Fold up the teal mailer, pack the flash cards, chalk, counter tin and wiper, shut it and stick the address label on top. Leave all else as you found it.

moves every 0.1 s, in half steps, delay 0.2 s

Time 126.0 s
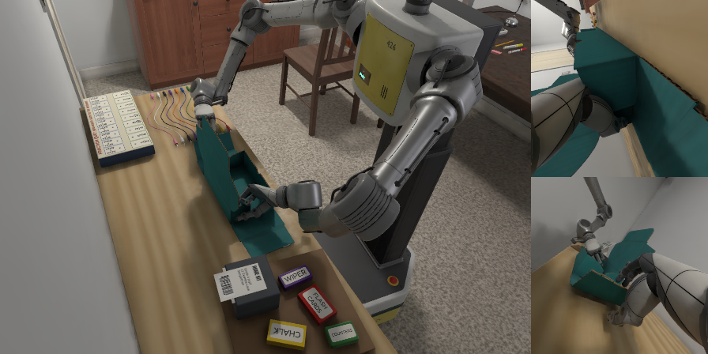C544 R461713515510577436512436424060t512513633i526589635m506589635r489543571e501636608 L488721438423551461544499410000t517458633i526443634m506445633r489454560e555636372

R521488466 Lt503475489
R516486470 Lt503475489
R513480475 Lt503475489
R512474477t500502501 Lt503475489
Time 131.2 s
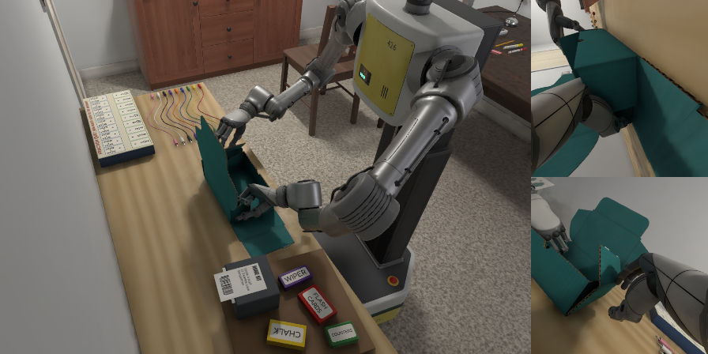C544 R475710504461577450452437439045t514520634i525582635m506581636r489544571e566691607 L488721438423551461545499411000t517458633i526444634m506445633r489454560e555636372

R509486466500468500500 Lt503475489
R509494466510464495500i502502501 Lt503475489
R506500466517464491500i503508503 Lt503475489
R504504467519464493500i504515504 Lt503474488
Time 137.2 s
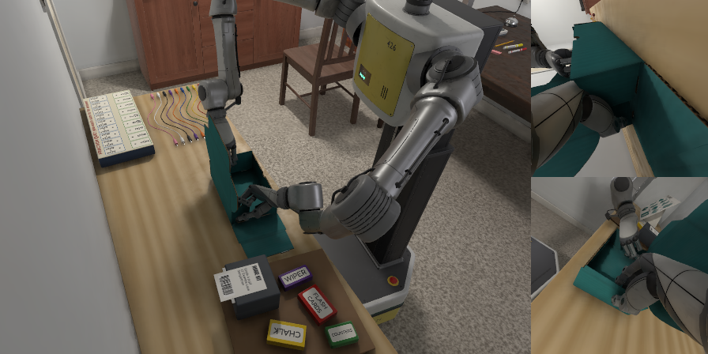C544 R478712491500600500533500406009t517542633i526566635m507567634r489547560e480590561 L489721438422549462544499410000t517458633i526443634m506446633r489454560e555637372

R501498498t496523490 Lt503475489
Rt495523489 Lt503475489
Rt495523489 Lt503475489
Rt495523490 Lt503475489
Rt495523490 Lt503475489
Rt495523490 Lt503475489
Rt494523490 Lt503475489
R500506500t494523490 Lt503475489
R500514500t494523490 Lt503475489
R500518500t494523490 Lt503475489
R500518500t493523490e497516493 Lt503475489
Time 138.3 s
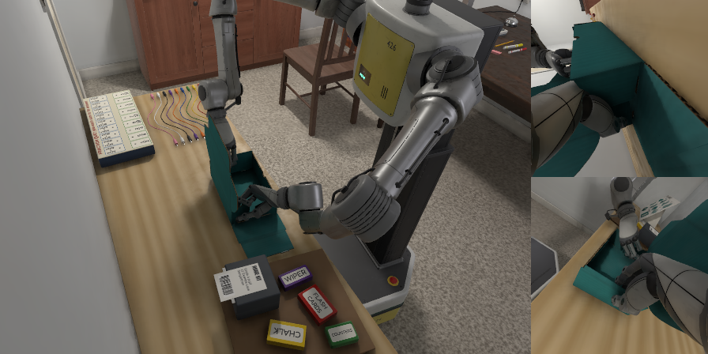C544 R478713491500600500533500406009t517542633i526566635m507567634r489547560e480590561 L489721438422549462544499410000t517458633i526443634m506446633r489454560e555637372

R501520503t493523490i498489496e497518493 Lt503475489
R501526503t493523490m500493497e497520493 Lt503475489
R499534502t502524490m499491497 Lt503475489
R500538504t502525490 Lt503475489
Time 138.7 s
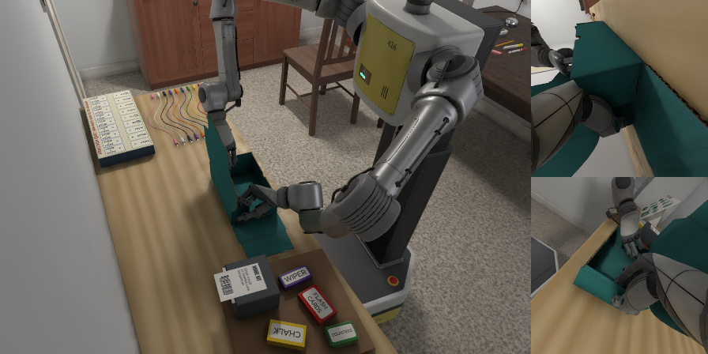C544 R478715492500600499533499406008t517542632i526566635m507566633r489547560e480592561 L489721438422549461544499410000t517458633i526443634m506445634r489454560e555637372

R499540506t502525490 Lt503475489
R499538506t502524490 Lt503475489
R500534504t502524490 Lt503475489
Rt502524490 Lt503475489
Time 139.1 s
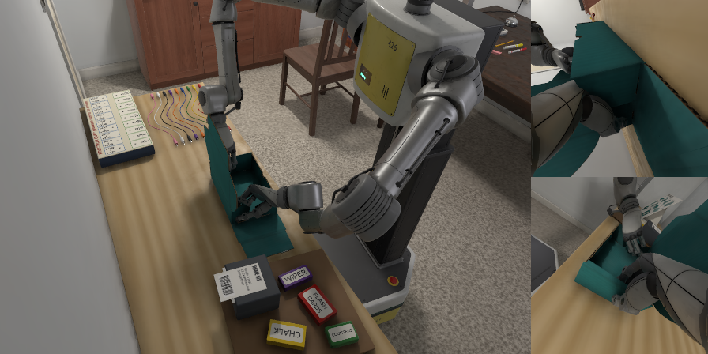C544 R478718492500600499533499406006t517542632i525564634m506564632r489547559e479595561 L489721438422549461544499410000t517458633i526443634m506445634r489454560e555637372

Rt502524490 Lt503475489
Rt502524489 Lt503475489
Rt502522491i498493498m500496499 Lt503475489
R499534506t502520492i499494498m500497499 Lt503475489
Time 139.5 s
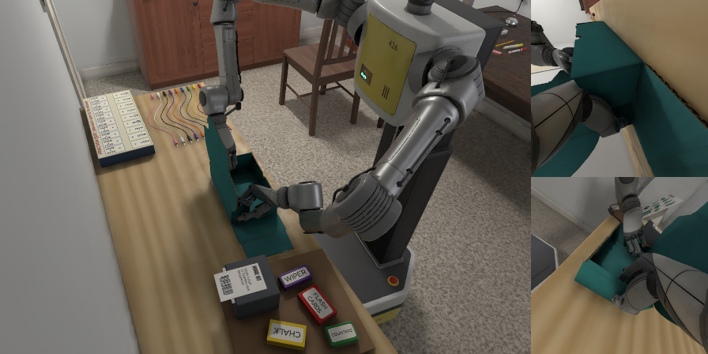C544 R478718492498600499534500406005t517542633i525563633m506563632r489547559e479596561 L489721438422549461544499410000t517458633i526443634m506445634r489454560e555637372

Rt501518493i499495498m500498499 Lt503475489
Rt501516494i499496499 Lt503475489
R500534507500502496500t501515495i499497499m500499500 Lt503475489
Rt501515495 Lt503475489
Rt501515495 Lt503475489
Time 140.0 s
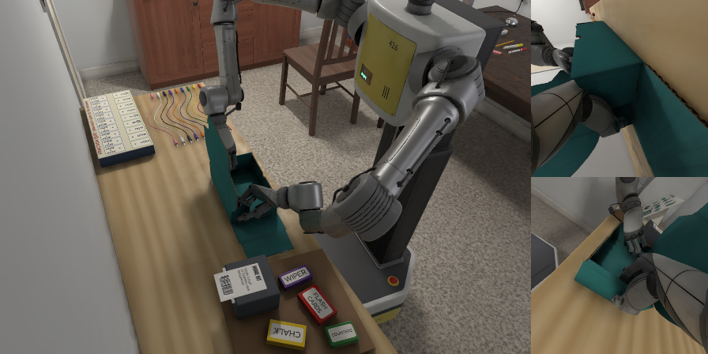C544 R478718491498600499534500406005t517542633i525563633m507563632r489547559e479596561 L489721438422549461544499410000t517457633i526443634m506445634r489454560e555637372

Rt501514495 Lt503475489
Rt501514495 Lt503475489
Rt501513496i500499500m500501501 Lt503475489
R499534509t501511497 Lt503475489
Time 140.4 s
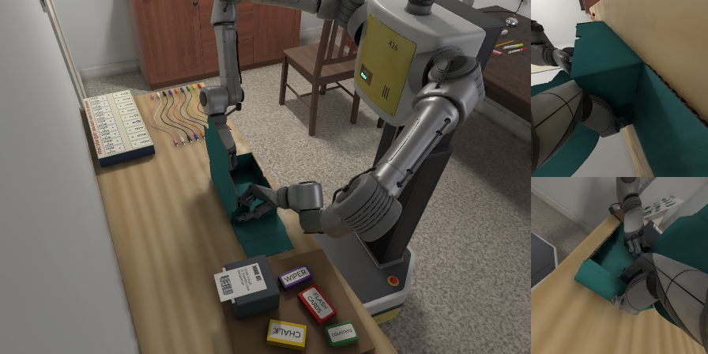C544 R478718491497600499534500406006t517541633i525562633m507563632r489547558e479597562 L489721438422549461544499410000t517457633i526443634m506445634r489454560e555637372

Rt501510497m500502501 Lt503475489
R499534509t501510497i500499500 Lt503475489
Rt501510497 Lt502475489
Rt501510497 Lt503475489
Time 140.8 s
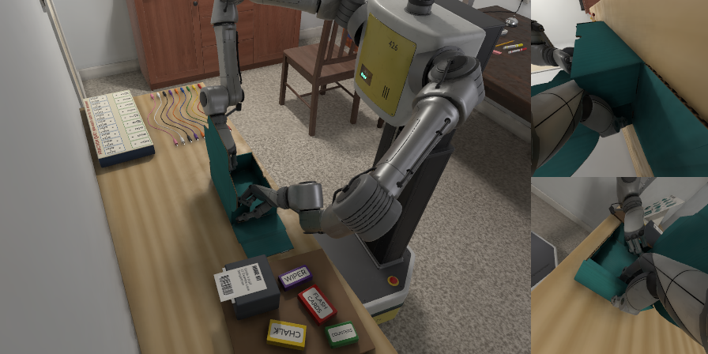C544 R478718491497600499535500406008t517540633i525563634m507565633r489547558e479597562 L489721438422549461544499410000t517457633i526443634m506445634r489454560e555637372

Rt501510497i500499500 Lt503475489
Rt500508498i500501500m500501500 Lt503475489
R500534512t500507498m500502500 Lt503475489
R500536512t500507498 Lt503475489
R500536512t500507498 Lt502475489
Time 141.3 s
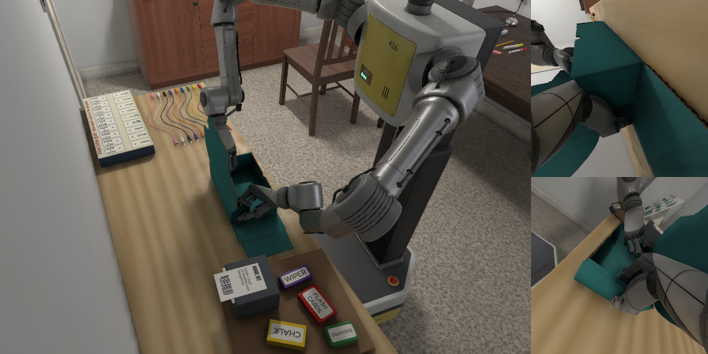C544 R478719491496600499535500406009t517539634i525564634m507566633r489547558e479597563 L489721438422549461544499410000t517457633i526443634m506445634r489454560e555637372

Rt500506498i500501500 Lt502475489
Rt500506498r500500503 Lt502475489
Rt500506498 Lt502475489
Rt500507498 Lt502475489
Rt500506498 Lt502475489
Rt500506499m500501501r500500504 Lt502475489
Rt500506499 Lt502475489
Lt502475489
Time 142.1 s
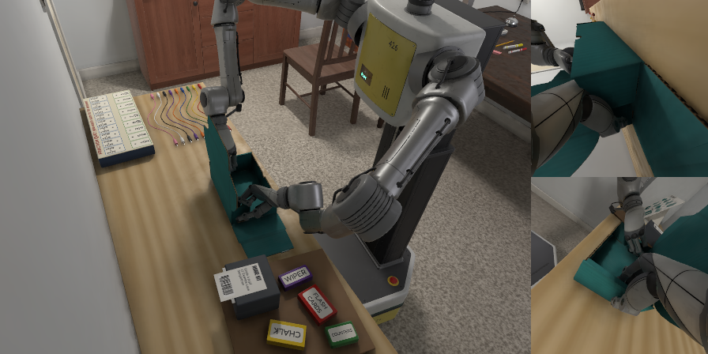C544 R477719491496600498535500406013t517538634i525565634m507568634r490546557e479598563 L489721438422549461544499410000t517457633i526443634m506445634r489454560e555637372

Rt500506498 Lt502475489
Rt500506498 Lt502475489
Rt500506498 Lt502475489
Rt500506498 Lt502475489
Rt500506498 Lt502475489
Rt500507498 Lt502475489
Rt500507499 Lt502475489
Rt500507499 Lt502475489
Rt500507498 Lt502475489
Rt500506498 Lt502475489
Rt500506498 Lt502475489
Rt500506498 Lt502475489
Rt500507498 Lt502475489
Rt500507498 Lt502475489
Rt500507498 Lt502475489
Rt500507498 Lt502475489
Rt500507498 Lt502475489
Rt500507498 Lt502475489
Rt500507498 Lt502475489
Rt500507498 Lt502475489
Rt500507498 Lt502475489
Rt500507498 Lt502475489
Rt500507498 Lt502475489
Rt500507498 Lt502475489
Rt500507498 Lt502475489
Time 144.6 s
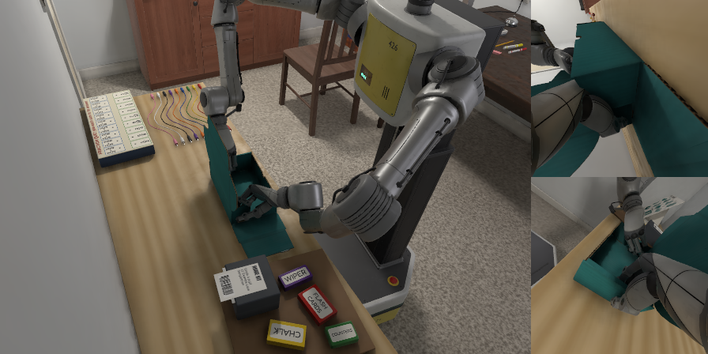C544 R477719491496600499534500406013t516538634i525565634m507568634r489546558e479598563 L489721438422550461544499410000t517457633i526443634m506445634r489454560e555637372

Rt500507498 Lt502475489
Rt500507498 Lt502475489
Rt500507498 Lt502475489
Rt500507498 Lt502475489
Rt500507498 Lt502475489
Rt500507498 Lt502475489
R502522513t500503499i500503501m500502500 Lt502475489
R502502513t499494500i500509501m500507500r500498508 Lt502475489
R503496507t497485500i501514501m500511501r500497512 Lt502475489
R505498499t497483501i501512501m500510501 Lt503475489
R507492497t498488500i500508500r500499508 Lt503475489
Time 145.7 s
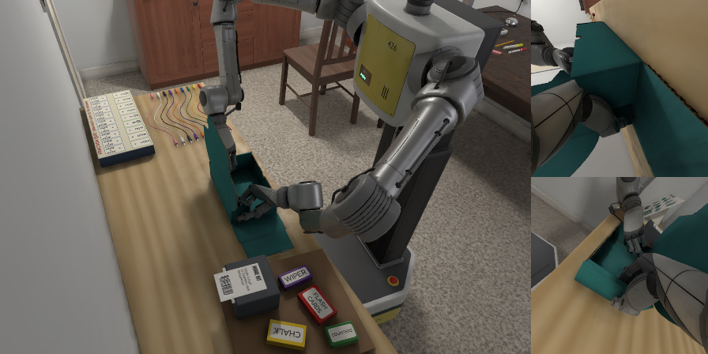C544 R477718492498600499534500406020t516535634i525571635m507573634r490545562e479596563 L489721438422550461544499410000t517457633i526443634m506445634r489454560e555637372

R504482498i500503500 Lt503475489
R501474498m500501500 Lt503475489
R503470499 Lt503475489
R502458501r500500499 Lt503475489
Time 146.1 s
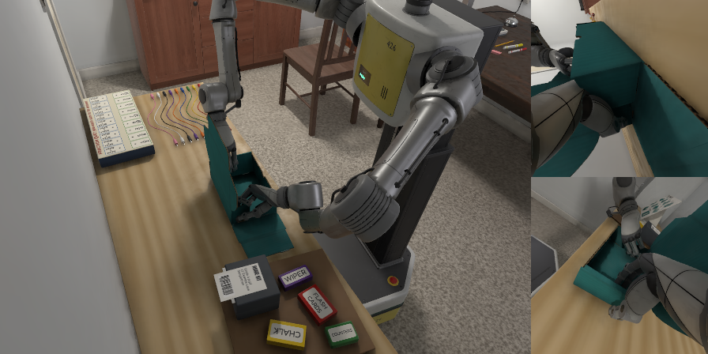C544 R478714491500600499533500406044t514521634i526581635m507581635r490543572e480592562 L489721438422550461544499410000t517457633i526443634m506445634r489454560e555637372

R502440501 Lt503475489
R503440495500510500500 Lt503475489
R507458488500522500500 Lt503475489
R512480484500530500500 Lt502475489
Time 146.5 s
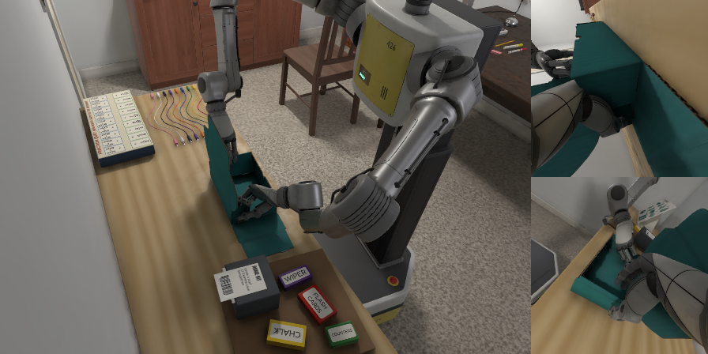C544 R478703491499600499530499405045t514520634i526581635m507581635r490543571e482582564 L489721438422550461544499410000t517457633i526443634m506445634r489454560e555637372

R512492484502532501500 Lt502475489
R510498487501534503500 Lt503475489
R508500486498534503500 Lt503475489
R508500484498536503500 Lt503475489
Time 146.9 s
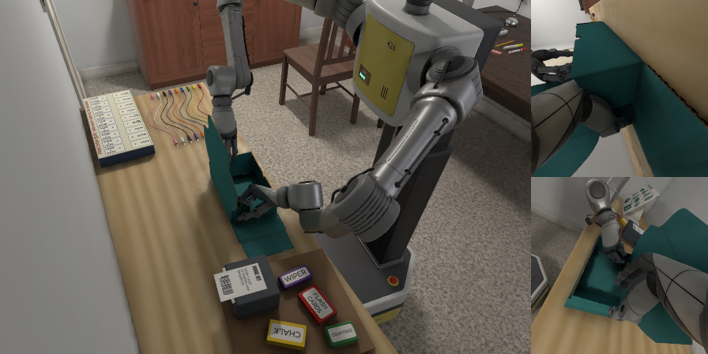C544 R481700488499600501508501400045t514520634i526581635m507581635r490543571e484598583 L489721438422550461544499410000t517457633i526443634m506445634r489454560e555637372

R510502483498536503500 Lt503475489
R508502486498524503500 Lt503475489
R504502493499510502500 Lt503475489
Lt503475489
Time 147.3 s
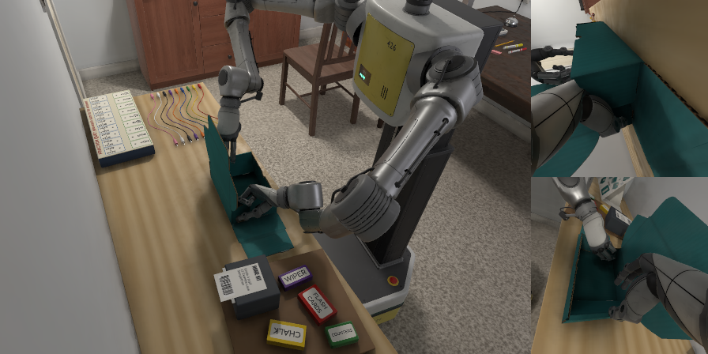C544 R482700485497600501485500401045t514520634i526581635m507581635r490543571e486612590 L489721438422550461544499410000t517457633i526443634m506445634r489454560e555637372

Lt503475489
Lt503475489
Lt503475489
Lt503475489
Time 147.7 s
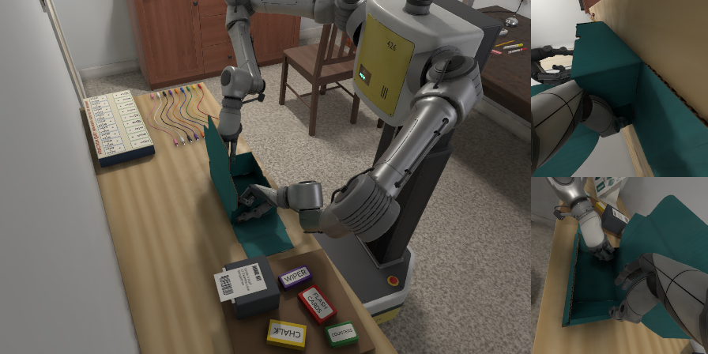C544 R482700485497600500483500401045t514520634i526581635m507581635r490543571e486615591 L489721438422550461544499410000t517458633i526443634m506445634r489454560e555637372

R500502500 Lt503475489
Lt503475489
Lt503475489
Lt503475489
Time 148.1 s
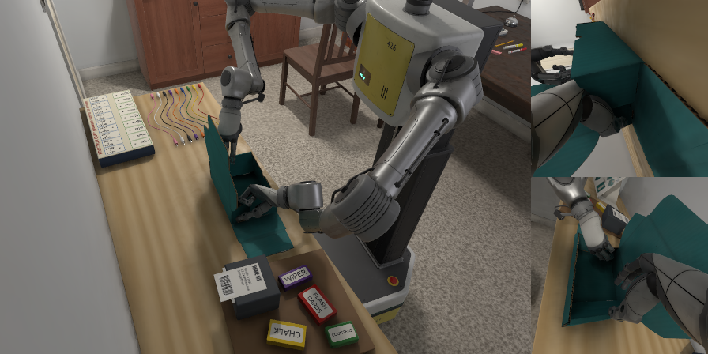C544 R482700485497600500483500401045t514520634i526581635m507581635r490543571e486615591 L489721438422550461544499410000t517457633i526443634m506445634r489454560e555637372

Lt503475489
R502500501501496503500t500498500i500502500m500502500 Lt503475489
R501500503503486511500t499494500i500506500m500506500 Lt503475489
R500498504506478518500t499493500i500507500m500507500 Lt503475489
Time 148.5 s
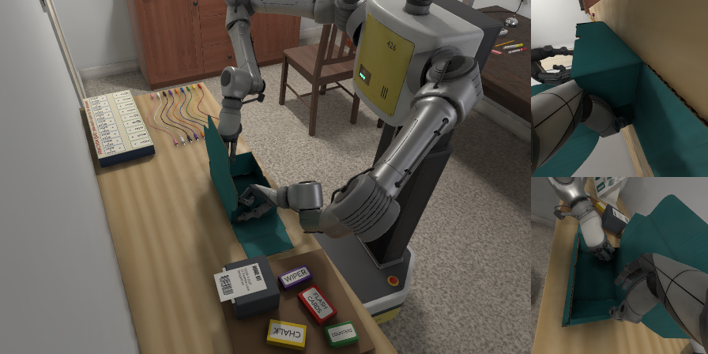C544 R482700485497600500483500401045t514520634i526581635m507581635r490543571e486615591 L489721438422550461544499410000t517457633i526443634m506445634r489454560e555637372

R501498505509474520500 Lt503475489
R500498507508472521500 Lt503475489
R500500507508472521500 Lt503475489
R500502507507472519500 Lt503475489
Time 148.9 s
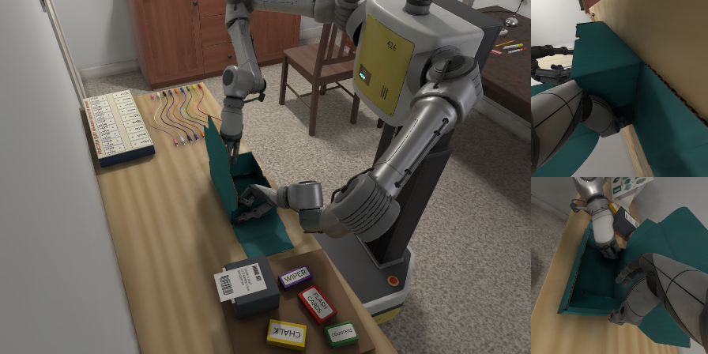C544 R482700487481598503502504400059t512513634i526588635m507589635r490543571e486611589 L489721438422550461544499410000t517457633i526443634m506445634r489454560e555637372

R500506507507472519500 Lt503475489
R499516506507474519500 Lt503475489
R500536504506482513500 Lt503475489
R501554503503492507500 Lt503475489
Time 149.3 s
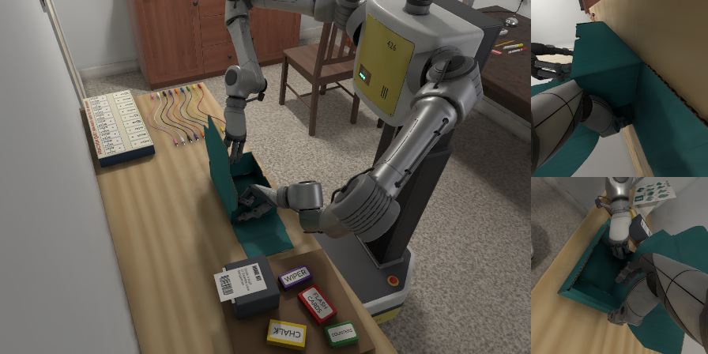C544 R481701488466594503522511403059t512513634i526589635m507589635r490543571e485609588 L489721438422550461544499410000t517457633i526443634m506445634r489454560e555637372

R500560500 Lt503475489
R500558500 Lt503475489
R502550501 Lt503475489
R503540499 Lt503475489
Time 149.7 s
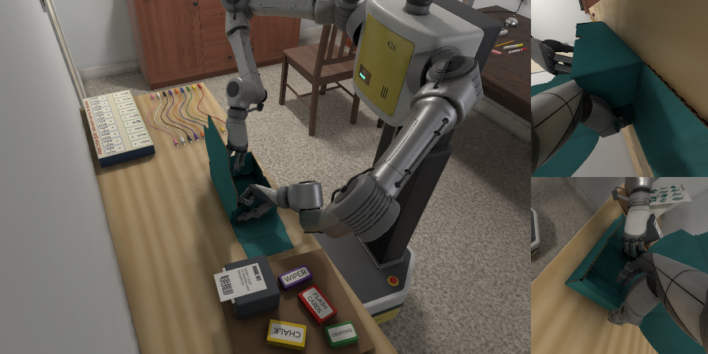C544 R480713489464593503525513404059t512513634i526589635m507589635r490543571e485619586 L489721438422550461544499410000t517457633i526443634m506445634r489454560e555637372

R501522498 Lt503475489
Lt503475489
Lt503475489
Lt503475489
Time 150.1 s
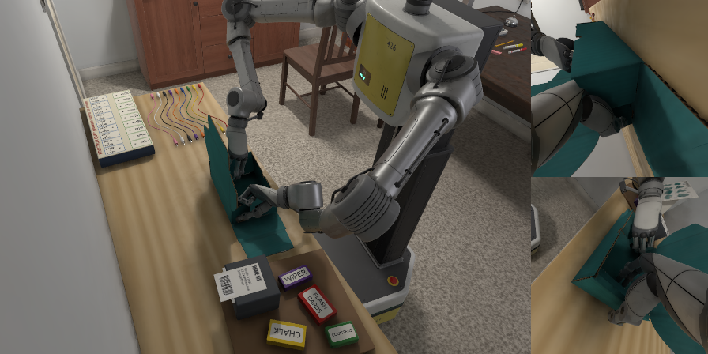C544 R480719489464593503525513404059t512513634i526589635m507589635r490543571e486624586 L489721438422550461544499410000t517457633i526443634m506445634r489454560e555637372

Lt503475489
Rt500502500i500499500m500499500 Lt503475489
R499500502t501506500i500496500m500496500 Lt503475489
Ri500495500m500495500 Lt503475489
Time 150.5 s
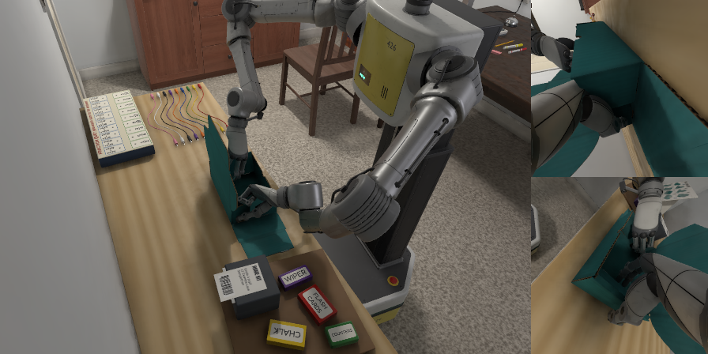C544 R480719489464593503525513404059t513514634i526588635m507589635r490543571e486624586 L489721438422550461544499410000t517457633i526443634m506445634r489454560e555637372

R500500504t501505500i499500500m500495500 Lt503475489
R500498504t501504500i500501500m500495500 Lt503475489
R499498506i500501500m500495500 Lt503475489
Rt501503500m500500499 Lt503475489
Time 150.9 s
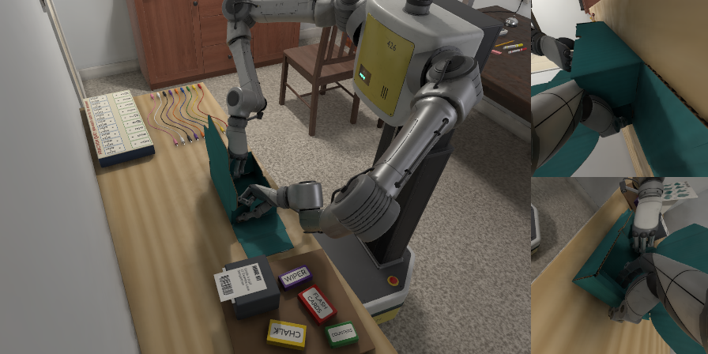C544 R480719489464593503525512404049t514520634i525587636m507584636r490543571e486624587 L489721438422550461544499410000t517457633i526443634m506445634r489454560e555637372

R498500503t501503500 Lt503475489
R498500503t501503500 Lt503475489
R497500505t500503500 Lt503475489
R500500504t500503500 Lt503475489
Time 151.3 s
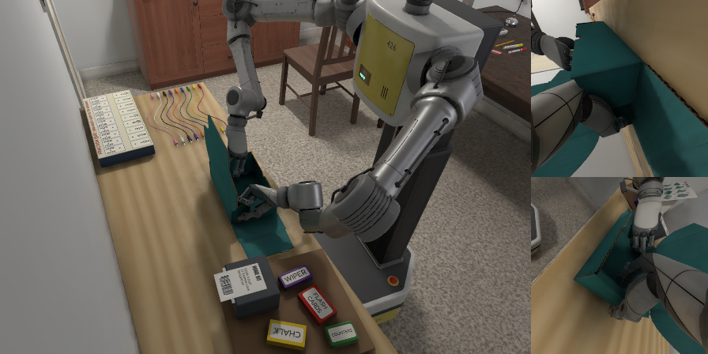C544 R480718490464593503525512404046t514524634i526587636m507584635r490543571e486624588 L489721438422550461544499410000t517457633i526443634m506445634r489454560e555637372

R500500504t500503500m500500501 Lt503475489
R500500504t500503500 Lt503475489
R498500503496496500500 Lt503475489
R498500503488494497500t500502500 Lt503475489
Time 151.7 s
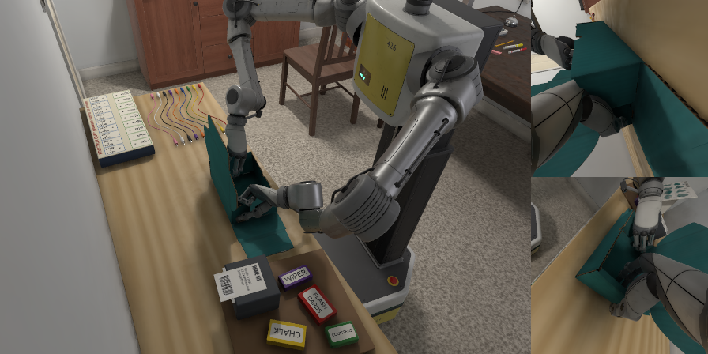C544 R479719492464593503525513404043t515527634i526588636m507585636r490543571e487623589 L489721438422550461544499410000t517457633i526443634m506445634r489454560e555637372

R499498506483494494500t500502500 Lt503475489
R499500506481494493500t500502500m500500499 Lt503475489
R498500503480492495500t500502500 Lt503475489
R500500504480492495500t500502501 Lt503475489
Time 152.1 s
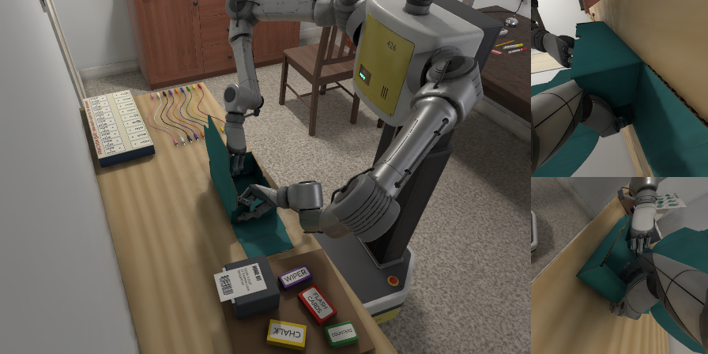C544 R479718492467594491529501404041t515530634i526588636m507585636r490543571e490626595 L489721438422550461544499410000t517457633i526443634m506445634r489454560e555637372

R500500504481492493500t500502500 Lt503475489
R497502505483494494500t500503500 Lt503475489
R496500502488496497500t501504500 Lt503475489
R500500500494498499500t500503500 Lt503475489
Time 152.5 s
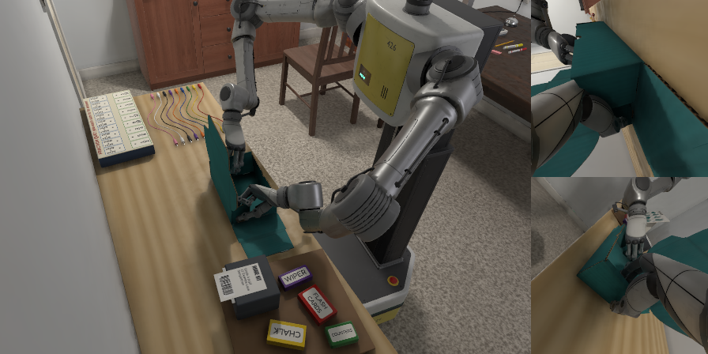C544 R479718492472593476534486407038t516532634i526588636m507585635r490543571e494629600 L489721438422550461544499410000t517457633i526443634m506445634r489454560e555637372

Rt500503500 Lt503475489
Rt501503500 Lt503475489
Lt503475489
Rt500503500 Lt503475489
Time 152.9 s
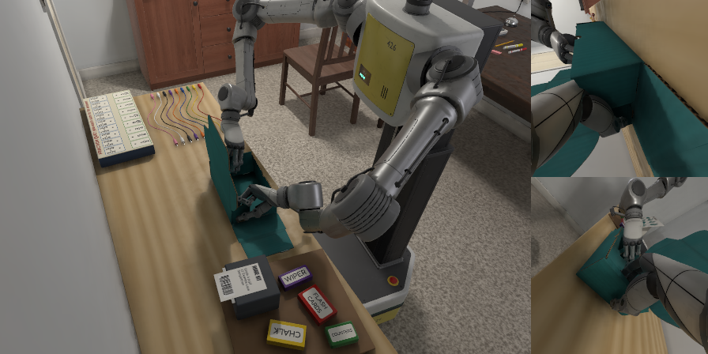C544 R479718492473592473535483408035t516536634i526588636m507585635r490543571e495630601 L489721438422550461544499410000t517457633i526443634m506445634r489454560e555637372

Rt501503500 Lt503475489
Rt500499500 Lt503475489
R502500497504502500500t501508497i499495500m500495500r500500499 Lt503475489
R503500495508504502500t502519492i499489499m500490498r500500497 Lt503475489
R504500493510504503500t503528488i499485498m500486497r500500497 Lt503475489
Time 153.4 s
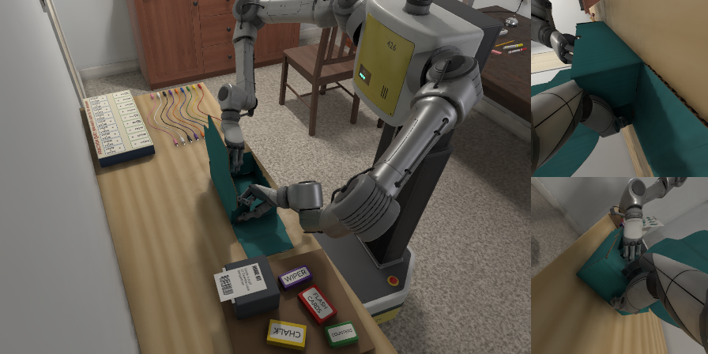C544 R479718492473593474535484407032t516538634i526587636m507584635r490543571e494630601 L489721438422550461544499410000t517458633i526443634m506445634r489454560e555637372

R505498491511502504500t502526488i499489498m499490497r500500497 Lt503475489
R507496488511502504500t502527489i499492499m499491498r500500497 Lt503475489
R507496485511504502500t502526489r500500497 Lt503475489
R508496484509504501500t502526489i500496499m500495499r500500497 Lt503475489
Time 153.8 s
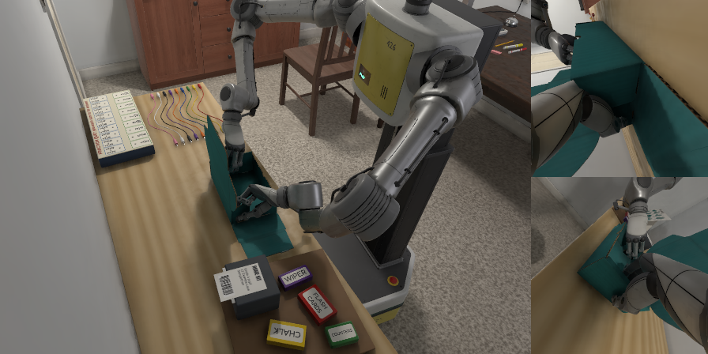C544 R479719493469593481533492406017t517543632i525576634m507575633r490544568e493629599 L489721438422550461544499410000t517458633i526443634m506445634r489454560e555637372

R508496484508504502500t502526488r500501497 Lt503475489
R508496484506502501500t502526488r500501497 Lt503475489
Rt502527488r500501497 Lt503475489
Rt501527487i500499500m500498499 Lt503475489
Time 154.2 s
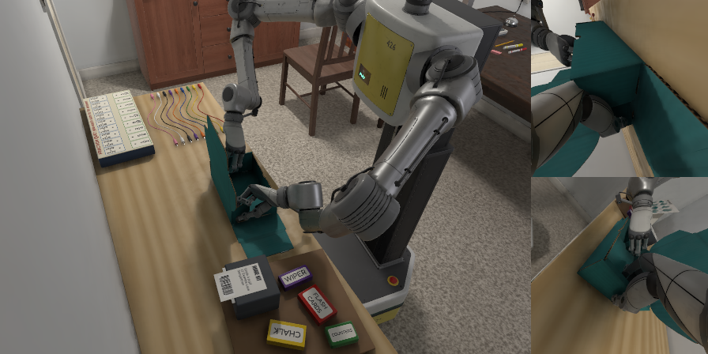C544 R479719493467594490529500404013t517543633i525573634m506572633r490544563e490626595 L489721438422549461544499410000t517458633i526443634m506445633r489454560e555637372

Rt501526487r499501498 Lt503475489
Rt501526487r499502499 Lt503475489
Rt501526488 Lt503475489
Rt501526488 Lt503475489
